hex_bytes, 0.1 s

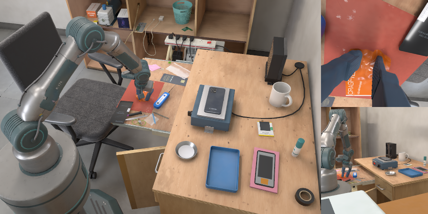R -166 1098 1136, -12 95 28, -96 -18 19, 25. Camera 1115, -4 72 69, 100 6 0

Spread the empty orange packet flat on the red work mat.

8058268058307FF7F39E0
